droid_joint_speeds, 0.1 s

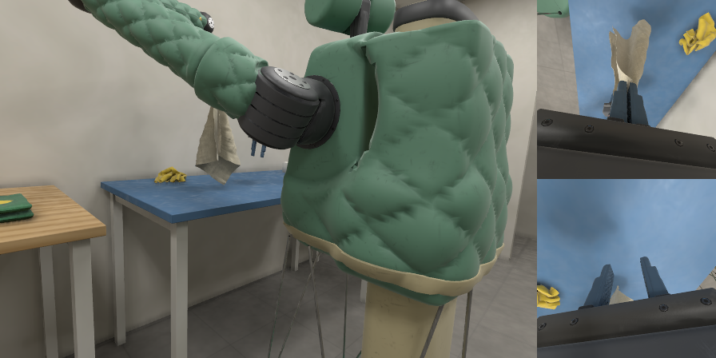R joints 109 58 -107 109 106 -79 -63, 738 -301 951, 0 17 -98, -94 -34 -6, 40. L joints 124 28 -97 94 -55 86 -24, 723 -21 1244, 1 -20 -98, 100 0 1, 2. Torso joints 545. Base. Camera -346 670 1040, 71 -69 -14, -69 -72 4

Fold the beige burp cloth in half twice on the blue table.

[0.00, 0.00, 0.00, 0.00, 0.00, 0.00, 0.00, 0.64, 0.09, -0.06, 0.10, -0.28, 0.15, 0.15, -0.12, 0.98, -0.002, 0.000, 0.000, 0.00]
